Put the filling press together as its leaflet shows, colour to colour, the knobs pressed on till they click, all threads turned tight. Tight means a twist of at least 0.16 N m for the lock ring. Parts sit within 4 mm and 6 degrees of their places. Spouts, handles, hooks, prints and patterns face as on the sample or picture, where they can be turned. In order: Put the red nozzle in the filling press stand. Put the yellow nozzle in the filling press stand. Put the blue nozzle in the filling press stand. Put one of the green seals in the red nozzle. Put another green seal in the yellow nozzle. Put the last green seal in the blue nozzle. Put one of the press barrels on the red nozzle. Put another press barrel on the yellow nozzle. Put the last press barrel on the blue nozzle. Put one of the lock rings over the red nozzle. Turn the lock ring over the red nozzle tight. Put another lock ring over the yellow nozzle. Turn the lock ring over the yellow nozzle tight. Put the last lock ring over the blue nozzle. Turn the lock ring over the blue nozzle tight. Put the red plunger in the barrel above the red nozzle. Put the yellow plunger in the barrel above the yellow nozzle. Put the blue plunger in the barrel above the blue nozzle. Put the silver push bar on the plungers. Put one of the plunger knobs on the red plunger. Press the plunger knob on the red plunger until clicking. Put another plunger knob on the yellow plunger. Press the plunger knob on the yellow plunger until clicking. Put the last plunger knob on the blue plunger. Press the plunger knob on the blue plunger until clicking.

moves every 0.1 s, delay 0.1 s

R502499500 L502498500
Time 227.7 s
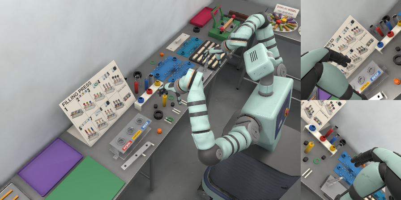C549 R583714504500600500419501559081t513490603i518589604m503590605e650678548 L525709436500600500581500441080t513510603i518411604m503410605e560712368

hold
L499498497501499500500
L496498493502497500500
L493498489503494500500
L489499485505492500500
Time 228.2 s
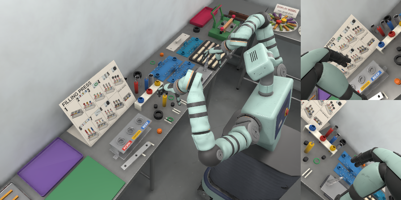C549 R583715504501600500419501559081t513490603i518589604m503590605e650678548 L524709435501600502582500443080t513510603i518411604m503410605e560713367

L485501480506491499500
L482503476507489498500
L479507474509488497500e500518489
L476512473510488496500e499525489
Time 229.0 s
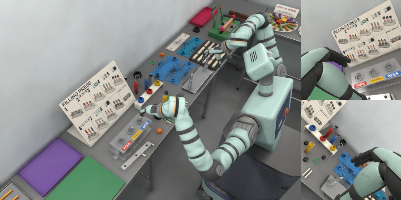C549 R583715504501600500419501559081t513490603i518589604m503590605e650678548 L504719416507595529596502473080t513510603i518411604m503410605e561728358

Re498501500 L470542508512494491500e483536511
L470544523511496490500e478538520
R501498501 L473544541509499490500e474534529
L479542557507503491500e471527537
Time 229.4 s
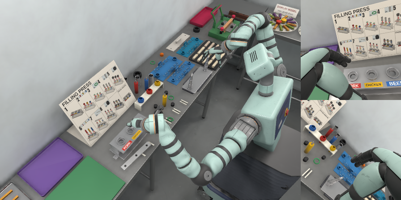C549 R583714504500600500419500559081t513490603i518589604m503590605e650678548 L490737419516587547598491482080t513510603i518411604m503410605e554744363

L485538570504506493500e471521543
L493531579500509495500
L502523583496511498500e473505554
L509515584494512502500e477497556
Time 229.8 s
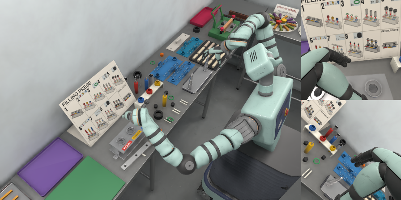C549 R583714505501600500419501559081t513490603i518589604m503590605e650678548 L483755449532581549594480473080t513510603i518411604m503410605e541753381

L514508582493513505500e482490555
L519502577491513507500e486482555
L521497570490512510500e490478553
L521492562490510512500e495474549
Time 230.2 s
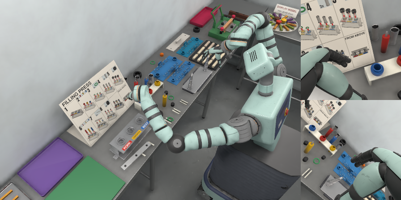C549 R583714505501600500419501559081t513490603i518589604m503590605e650678548 L488760484536588532588480457080t513510603i518411604m503410605e533748405

L521489553490509513500e499473544
L519486545491508514500e503472538
L516485536492507514500e505474534
L513484528493505513500e506476530
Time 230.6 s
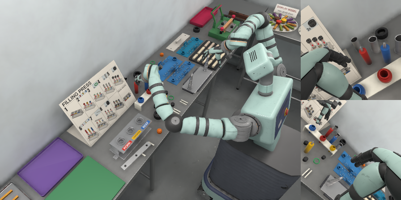C549 R583715505501600500419501559081t513490603i518589604m503590605e650678548 L495757508521597513584488447080t513510603i518411604m503410605e532736424

L510485522494504512500e507479524
L508487516495503510500e506484520
L506489511497502507500e505488514
L504493506498501505500e503494510
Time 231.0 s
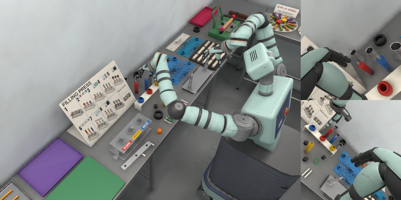C549 R583714505501600500419501559081t513490603i518589604m503590605e650677548 L499751518504600502582497442080t513510603i518411604m503410605e535726434

L503495502e502497505
hold
hold
hold
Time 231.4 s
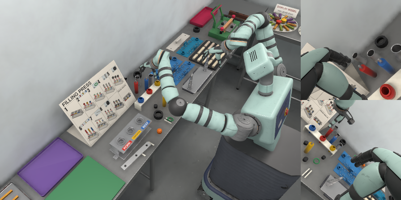C549 R583714505501600500419501559081t513490603i518589604m503590605e650677548 L500749520500600500581500442080t513510603i518411604m503410605e536723435

hold
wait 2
L502497499
hold
L502497500
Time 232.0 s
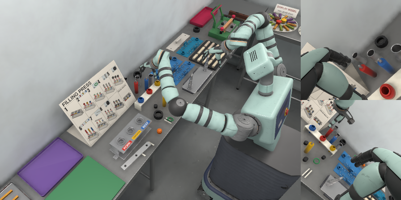C549 R583714505501600500419501559081t513490603i518589604m503590605e650677548 L500749520500600500581500442080t513510603i518411604m503410605e536723435

L502498500
hold
L502500499t500498501i500502501m500503500
L502508499t500492501i500508501m500508500
L501517500t500489501i500511501m500512500
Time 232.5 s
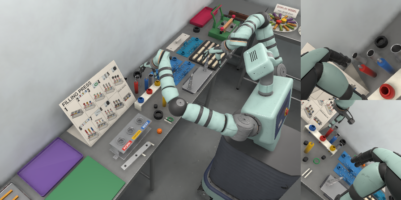C549 R583714505501600500419501559081t513490603i518589604m503590605e650677548 L500749520500600500581500442080t513510603i518411604m503411605e536723435

L501527500t500488500i500512500m500512500
L501533500t500489500i500511500m500512500
L501532499t500488501m500504500
L502527499t500497500i500501500m500501500
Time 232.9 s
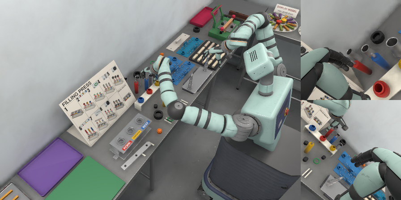C549 R583714505501600500419501559081t513490603i518589604m503590605e650678548 L500761520500600500581500442058t513496604i518426605m504425605e534729434

L502520499t500494500i500503500m500502500
L502513500t501479496i500513499m500508499
L502505500t500501500i500501500m500502500
hold
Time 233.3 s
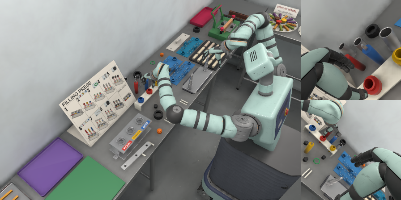C549 R583714505501600500419501559081t513490603i518589604m503590605e650677548 L500771520500600500581500442041t513485604i518433605m504430605e533734432

hold
Lm500499500
L501500500t500497500i500503500m500503500
L501507500t500490500i500509500m500509500
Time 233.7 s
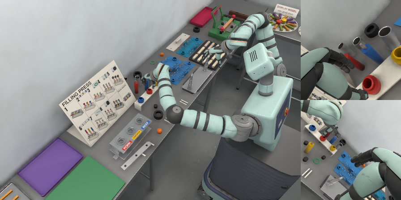C549 R583714505501600500419501559081t513490603i518589604m503590605e650677548 L500772520500600500581500442048t513491605i518430606m504429605e533734432

L501514500t500489500i500511500m500512500
L501517500t500489500i500512500m500512500
L501517499501500500500t500497499i500503499m500501499
L502513499t500492498i500506498m500502499
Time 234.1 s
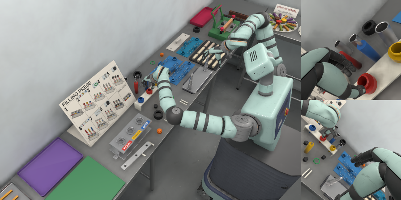C549 R583714505501600500419501559081t513490603i518589604m503590605e650677548 L500777520500600500581500442027t513481605i518441606m504441605e533737432

L501507499t500499500i500501500m500501500
Lt500496499i500504500m500503500
Lt501494499i500506499m500503500
Lt501492498i500507498
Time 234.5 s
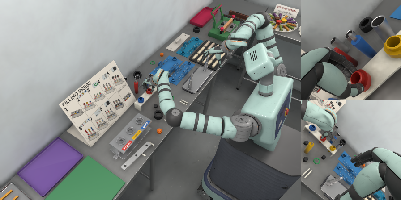C549 R583714504500600500419500559081t513490603i518589604m503590605e650677548 L500782520500600501581500442023t513478604i518443605m504443605e533740432

Lt501491498i499508498m500502499
L501498500t501489497m500502499
L501489500i499509498
L501478499t502489497
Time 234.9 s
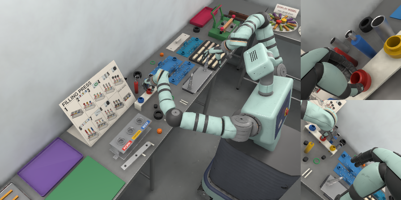C549 R583714505501600500419501559081t513490603i518589604m503590605e650678548 L500782520500600501581500442020t513477604i518444605m504445604e533740432

L502466499
L501458497
L497456487
L492460475
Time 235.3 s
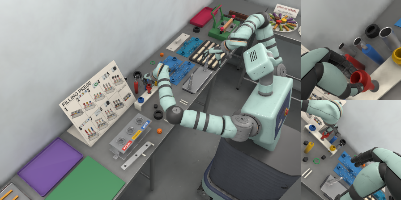C549 R583714505501600500419501559081t513490603i518589604m503590605e650677548 L500769519500600501581500442020t513477604i517443605m504445604e533734432

L488471464e498487474
L484484455e498492465
L482492451
L482496451
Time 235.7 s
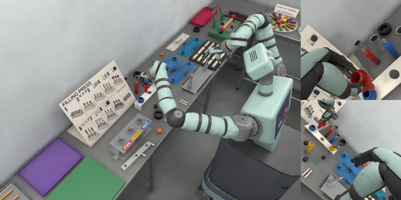C549 R583714505501600500419501559081t513490603i518589604m503590605e650678548 L494757504500600501581501442020t513477604i517443605m504445604e533728419

L483497451
L483497451
L483497451
L483497451
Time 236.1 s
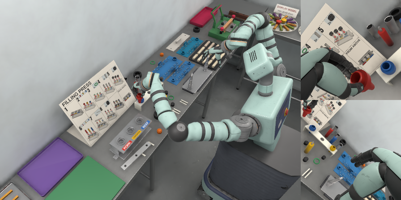C549 R583714504501600500419501559081t513490603i518589604m503590605e650678548 L486756482500600501581501442020t513477604i517443605m504445604e534728401

L483497451
L483497452500501500500
L483497451
L483497451
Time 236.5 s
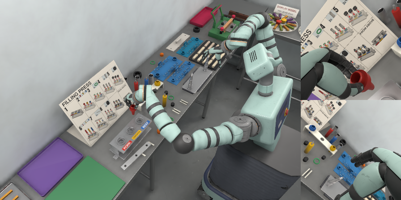C549 R583714504501600500419501559081t513490603i518589604m503590605e650678548 L478755461500600501581501441020t513477604i517443605m504445604e539727387

L483497452
L483497453
L485497456
L487499460
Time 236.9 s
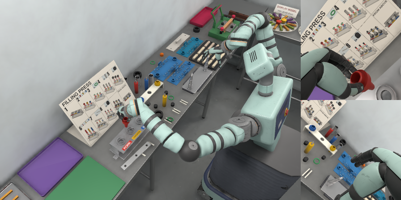C549 R583714504501600500419501559081t513490603i518589604m503590605e650678548 L470755439500600502581501441020t513477604i517443605m504445604e544727379

L489501467
L492504474
L496508486
L500509496
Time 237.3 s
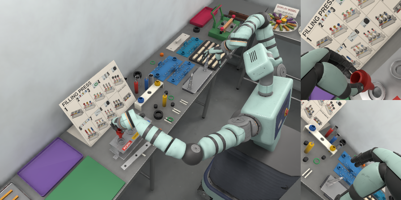C549 R583714504501600500419501559081t513490603i518589604m503590605e650678548 L464756424500600501581501441020t513477604i517443605m504445604e546727375

L501506500
Lt500490498i500510497m500501500
L502498500
hold
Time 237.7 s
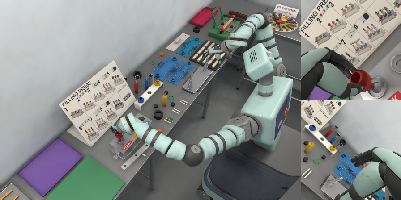C549 R583714505501600500419501559081t513490603i518589604m503590605e650678548 L463759423500600501581501441020t513477604i518443605m503445604e546727375

L502498500
hold
L502498501
Lt503489497
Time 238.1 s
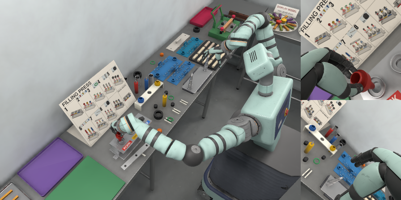C549 R583714504501600500419501559081t513490603i518589604m503590605e650678548 L464759423500600501581501441020t512477604i518444605m503445605e546727375

hold
hold
L502503500501500498500
L503508499502500496500
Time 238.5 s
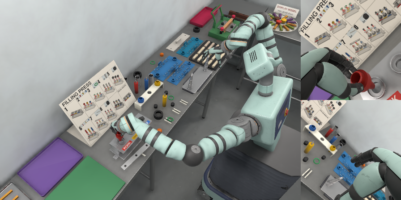C549 R583714504501600500419501559081t513490603i518589604m503590605e650678548 L464760423501600501581500441020t513477604i518444605m503445605e546727375

L503515499502500497500e497503502
L502519500e499503500
L502518500e499504500
L502515500
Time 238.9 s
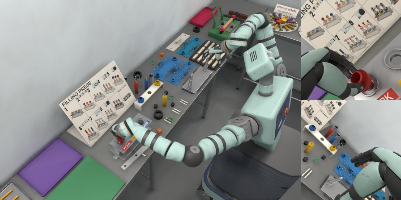C549 R583714504501600500419501559081t513490603i518589604m503590605e650678548 L464767423504600504581499441020t513477604i518444605m503445605e546728374

L501511500
L501507500
L502503500
hold
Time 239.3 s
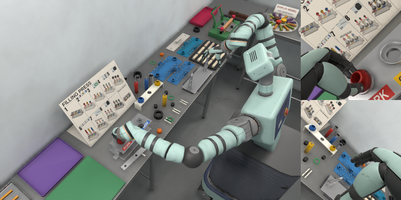C549 R583714505501600500419501559081t513490603i518589604m503590605e650678548 L464773422504600504581499441020t513477604i518444605m503445605e546729374

hold
hold
L501498501500502500500t502492498i499508498
L501498501500504500500t501497499i500503499
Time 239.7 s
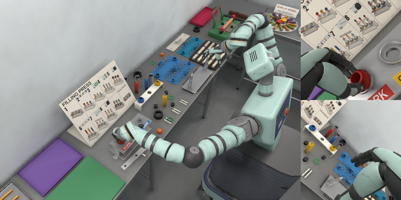C549 R583714505501600500419501559081t513490603i518589604m503590605e650678548 L464773422504600504580499441020t513477604i518444605m503445605e546729374

L502498500t500501500i500499500m500499500
L502496500i500498500m500498500
L503488502t500501500i500498500m500497500
L505481507t500502500i500498500m500497500
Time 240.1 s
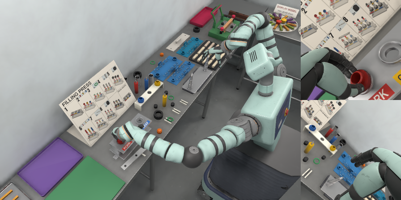C549 R583714504501600500419501559081t513490603i518589604m503590605e650678548 L464772423505600503579499438023t513479604i518442605m503444605e546730374

L511483521t500506500i500495500m500494500
L517489536t500511500i500490500m500489500
L521493545499500501500t500511500i500490500m500489501
L522496550
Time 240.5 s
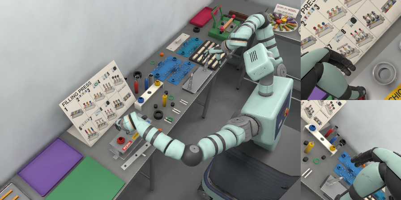C549 R583714504501600500419501559081t513490603i518589604m503590605e650678548 L469766434504600503579499438039t513486604i518434605m503435605e546728375

L523497551500499500500
L524498551500499500500m500499500
L523498550
L523498550500500501500e487501527
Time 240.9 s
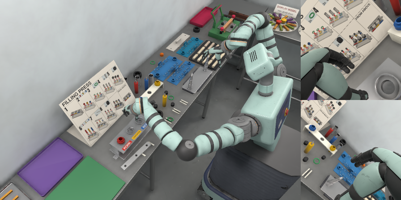C549 R583714505501600500419501559081t513490603i518589604m503590605e650678548 L479766456503600502579498439049t513491604i518430605m503430605e541730382

L523498550500499501500e487502530
L524498550e487505533
L524498551e488506536
L523497551500500501500e490503539
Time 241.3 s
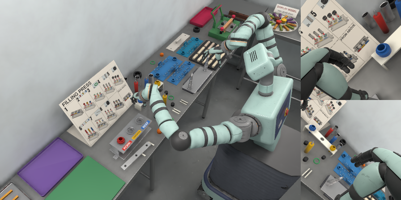C549 R583715505501600500419501559081t513490603i518589604m503590605e650678548 L488766479503600502580499440049t513492604i518430605m503430605e536731394

L523498550
L523498550500499501500
L523499550
L524498550
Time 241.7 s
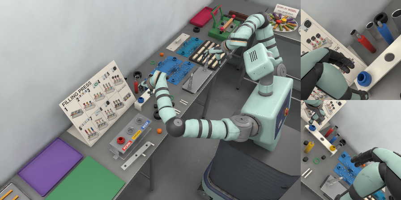C549 R583714504501600500419501559081t513490603i518589604m503590605e650678548 L497766501502600501581499441049t513492604i518430605m503430605e532731412

L523498550
L523498549500499501500
L522499546
L520500542
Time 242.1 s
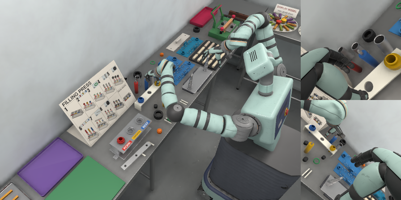C549 R583714505501600500419501559081t513490603i518589604m503590605e650677548 L507766523501600500581499442049t513492604i518430605m503430605e534731433

L517502535
L513504526500500501500
L508508514
L504510505
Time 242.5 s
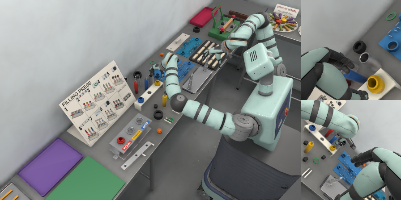C549 R583714505501600500419501559081t513490603i518589604m503590605e650677548 L513768538501600500581499442049t513492604i518430605m503430605e539732449

L501507500
hold
hold
hold
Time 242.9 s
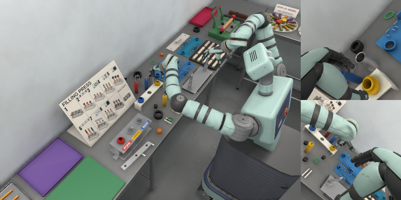C549 R583714505501600500419501559081t513490603i518589604m503590605e650677548 L513771538500600500581500442049t513492604i518430605m503430605e539734450

hold
hold
hold
L500498498
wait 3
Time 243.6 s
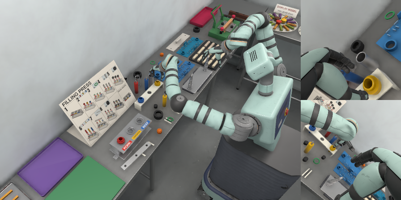C549 R583714505501600500419501559081t513490603i518589604m503590605e650677548 L513771538500600500581500442049t513492604i518430605m503430605e539734449

L502507500500499500500t500494500i500506500m500506500
L502515500t500488500i500511500m500511500
L501519500t500488500i500512500m500512500e500508501
L501518499t500489500m500505500
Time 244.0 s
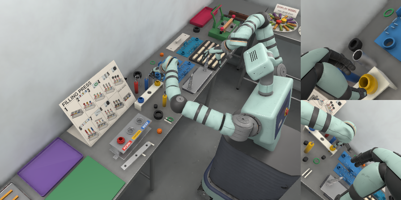C549 R583714505501600500419501559081t513490603i518589604m503590605e650678548 L513776538501600500582500442034t513484604i518437605m503437606e539736450

L501513499t500497500i500505500m500506500
L501507499t500497500i500503500
L501502499t500499500m500502500
Lt501494499i500504499m500501499
